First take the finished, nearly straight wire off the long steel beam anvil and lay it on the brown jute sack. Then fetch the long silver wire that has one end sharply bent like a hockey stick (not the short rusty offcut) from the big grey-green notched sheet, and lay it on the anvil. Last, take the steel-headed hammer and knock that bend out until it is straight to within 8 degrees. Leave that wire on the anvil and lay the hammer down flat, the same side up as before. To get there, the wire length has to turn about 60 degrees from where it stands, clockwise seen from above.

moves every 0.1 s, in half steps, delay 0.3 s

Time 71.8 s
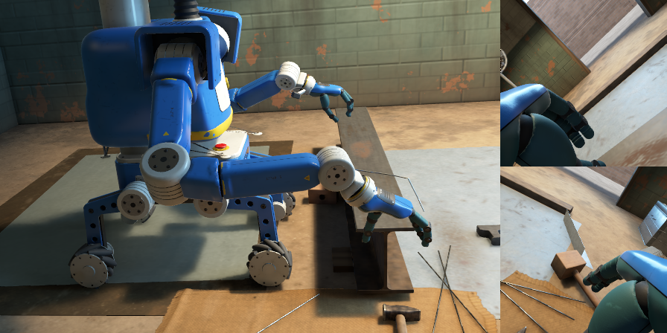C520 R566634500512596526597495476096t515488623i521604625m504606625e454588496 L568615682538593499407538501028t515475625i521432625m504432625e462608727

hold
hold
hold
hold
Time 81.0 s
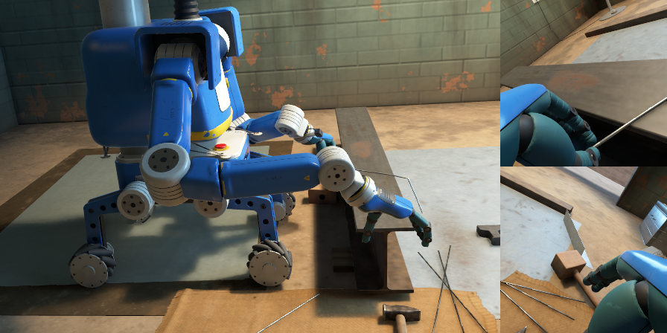C520 R566634500512596526597495476096t515488623i521604625m504606625e454588496 L553645647526596495442512419003t516460622i521443624m504440624e479623696

Lt499509503i500494502m500502501
Lt500504501
Lm500505500
Lm500505500
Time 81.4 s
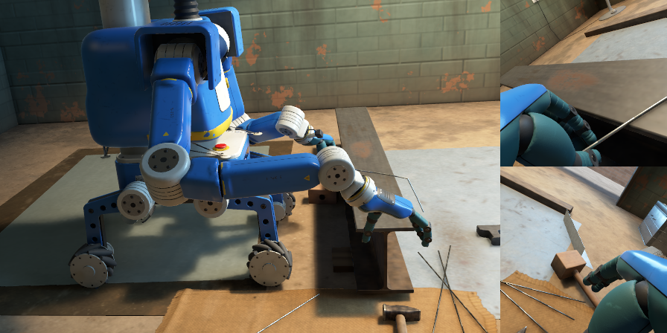C520 R566634500512596526597495476096t515488623i521604625m504606625e454588496 L553645647526596495442512419009t515464624i521440625m504440625e479623696

Lm500505500
Lm500505500
Lt501487496i500509497m500503498
Lt500496500i500504500m500502500
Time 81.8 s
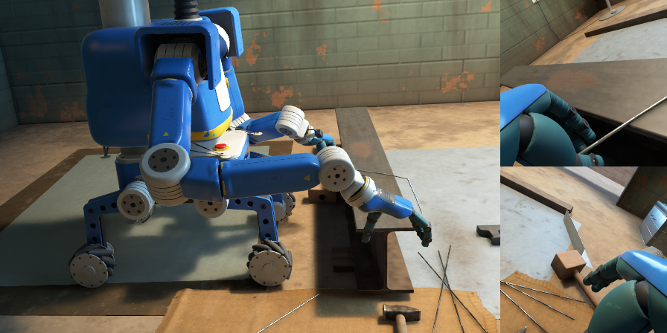C520 R566634500512596526597495476096t515488623i521604625m504606625e454588496 L553645647526596495442512419012t515468625i521437626m504444625e479623696

Lt500496500i500504500
Lt500506501i500501501m500498501
Li500504500
Li500504500
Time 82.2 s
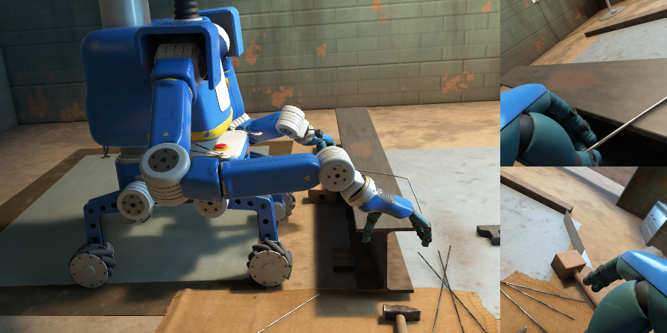C520 R566634500512596526597495476096t515488623i521604625m504606625e454588496 L553645647526596495442512419001t515461623i521442624m504449624e479623696

Li500504500
Li500504500
Lt501491498i500505498m500503499
Lt502476492i499513494m500508496
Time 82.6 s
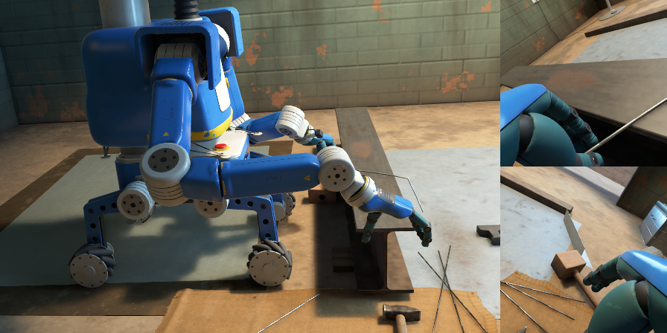C520 R566634500512596526597495476096t515488623i521604625m504606625e454588496 L553645647526596495442512419005t515467624i521445625m504447625e479623696

Lt500499501i500500501m500502500
Lt501492497i500506498m500502499
Lt503479490i499518492m501507497
Lt505467482i497525486m501512494
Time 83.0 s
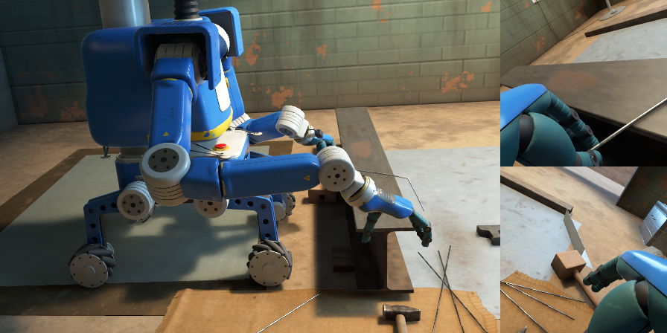C520 R566634500512596526597495476096t515488623i521604625m504606625e454588496 L553645647526596495442512419000t516460622i521451624m504450624e479623696

hold
hold
Li497524487m501510494
hold
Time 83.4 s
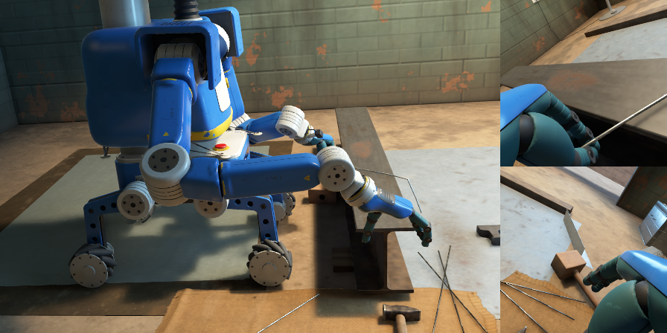C520 R566634500512596526597495476096t515488623i521604625m504606625e454588496 L553645647526596495442512419000t514456622i520451625m505453623e479623696

Lt506471483m501510494
Li497525486
hold
Lt506470483m501510494
